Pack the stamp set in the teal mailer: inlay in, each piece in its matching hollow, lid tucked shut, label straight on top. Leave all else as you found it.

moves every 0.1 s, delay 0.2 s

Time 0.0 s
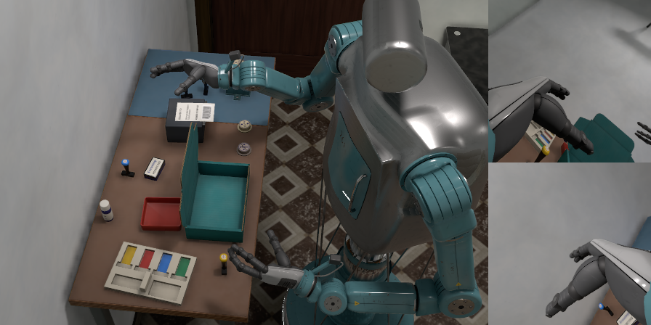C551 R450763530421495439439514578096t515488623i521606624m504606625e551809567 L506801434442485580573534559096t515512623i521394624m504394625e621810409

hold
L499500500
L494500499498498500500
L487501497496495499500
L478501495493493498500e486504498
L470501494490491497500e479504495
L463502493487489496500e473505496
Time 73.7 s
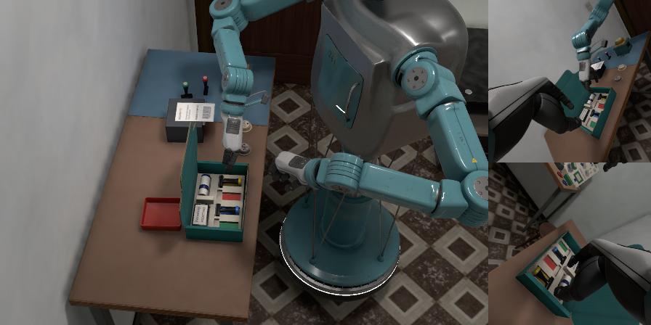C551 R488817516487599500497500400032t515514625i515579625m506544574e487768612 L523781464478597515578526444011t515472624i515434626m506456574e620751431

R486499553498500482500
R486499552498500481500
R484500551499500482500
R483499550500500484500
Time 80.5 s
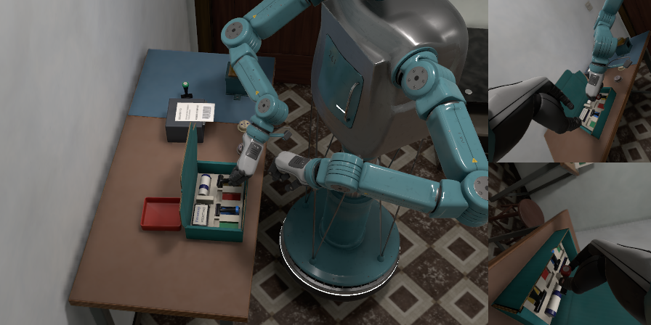C551 R492827496445584501488493401002t515534624i516557625m506545563e498780589 L523781464479597515578526444011t515472624i515434626m506456574e620751431

R499505499t501507498i501494498
Rt501506498i501495498m500500501
Ri501494498
Rm500500502
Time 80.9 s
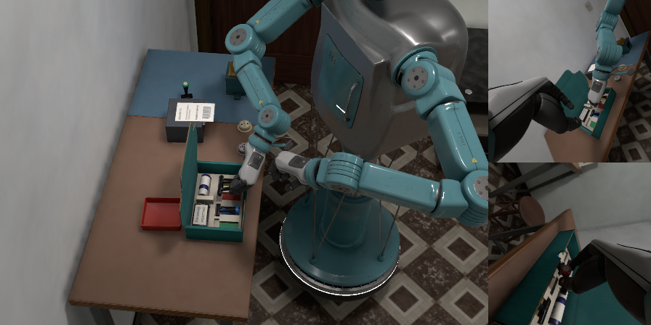C551 R492830495444583502487493401002t516534624i516557625m507545563e500781587 L523781464479597515578526444011t515472624i515434626m506456574e620751431

hold
R498503501501499499500
R496509502503496499500e496495502
R496512503504495499500
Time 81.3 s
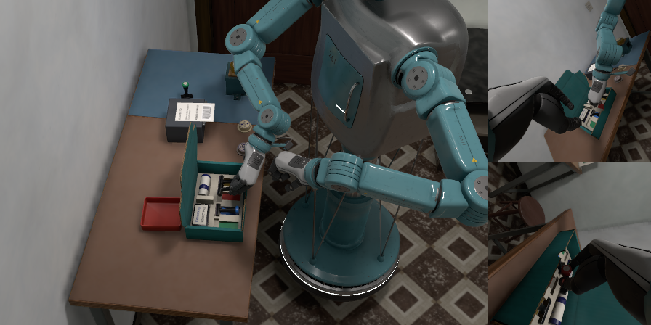C551 R492830495445583502488494401002t516534624i516558625m507545565e500781588 L523781464479597515578526444011t515472624i515434626m506456574e620751431

R497513502503496499500
R499511501
R500508500
R500505500
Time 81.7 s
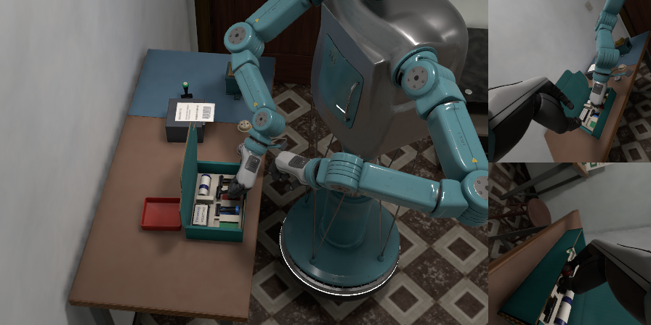C551 R491835496445584502493498400002t516534624i516558625m507545565e499780588 L523781464479597515578526444011t515472624i515434626m506456574e620751431

hold
hold
hold
Rt500503499i500497499
Rt500501500i500499500
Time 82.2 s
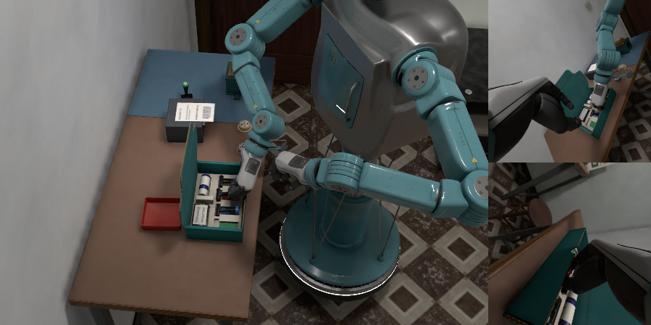C551 R491837496445584502493498400002t516534624i516558625m507545565e500781588 L523781464479597515578526444011t515472624i515434626m506456574e620751431

Rt500499500i500501500
Rt500499500i500502500
Rt500498500i500502500
Rt500497500i499503500
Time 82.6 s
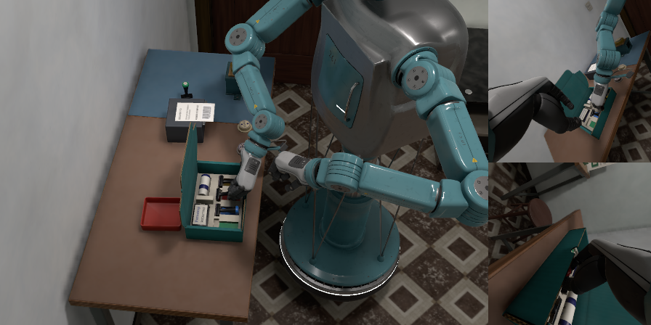C551 R491837496445584502493498400005t516532624i516559626m507545565e500781588 L523781464479597515578526444011t515472624i515434626m506456574e620751431

Rt500497500i499504500
Ri499504500m500500502
Ri500503500m500497505
Ri500502500m500498505
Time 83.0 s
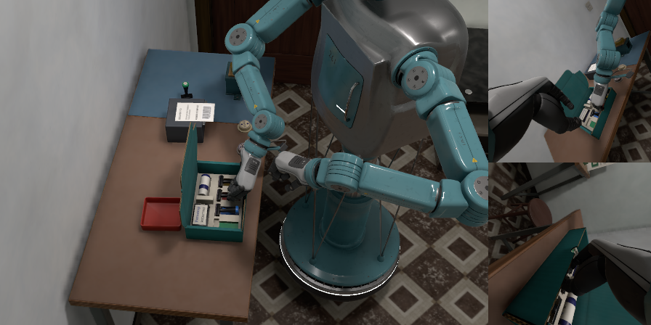C551 R491837496445584502493498400009t515529624i516562626m507545565e500781588 L523781464479597515578526444011t515472624i515434626m506456574e620751431

Rm500500502
Rm500500502
R501496500m500500502
R502489500m500499503
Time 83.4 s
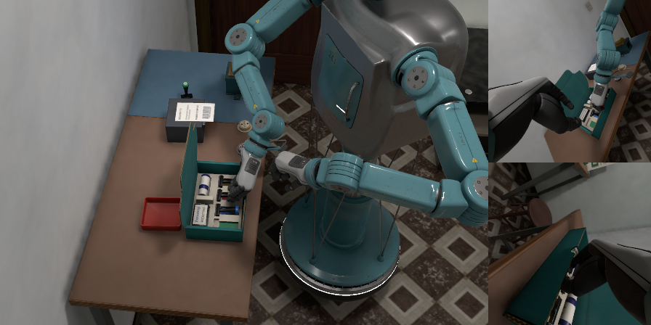C551 R491837496445584502493498400010t515529624i515565626m507543570e500781588 L523781464479597515578526444011t515472624i515434626m506456574e620751431

R503482500m500500502
R504478499m500500502
R505478499
R506481499m500501501
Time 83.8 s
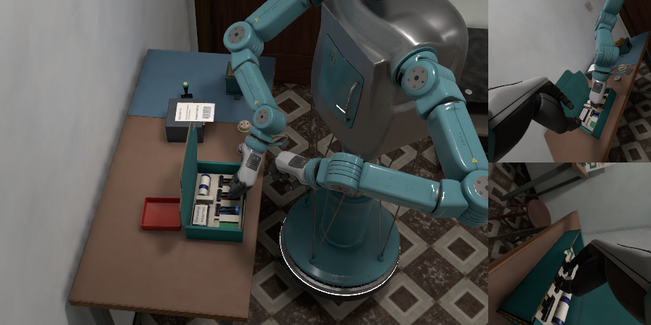C551 R492830496445584502493498400010t515529624i515565626m507543573e498779588 L523781464479597515578526444011t515472624i515434626m506456574e620751431

R504487500501500500500
hold
hold
hold
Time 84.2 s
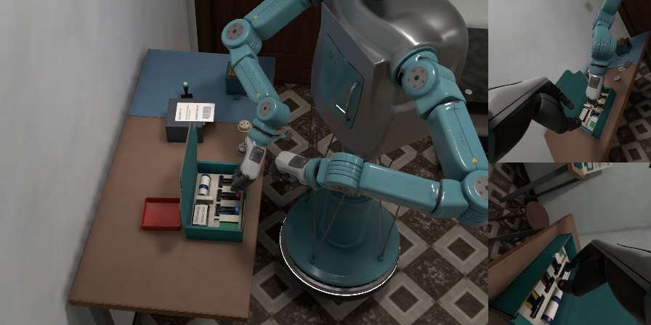C551 R494824496446584503493499400010t515529624i515565626m507543574e497777587 L523781464479597515578526444011t515472624i515434626m506456574e620751431

R501492505499502499500t500494500i500505500
R501485512499506497500t500489500i500511500e494494506
R496483524498512494500t500487500i500513500e491495515
R490484536497518490500
